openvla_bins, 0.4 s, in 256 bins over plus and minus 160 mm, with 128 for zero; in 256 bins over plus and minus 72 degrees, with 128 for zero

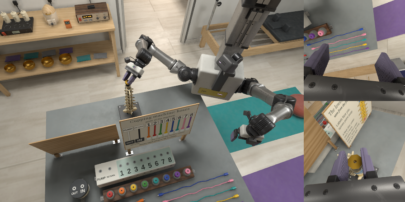R -143 -119 1099, -56 83 4, -78 -55 31, 27. L 454 192 936, -5 54 84, 98 20 -7, 94. Base. Camera 1258, 5 -54 -84

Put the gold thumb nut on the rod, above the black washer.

128 130 131 128 128 128 42 128 128 128 128 128 128 255 128 128 128
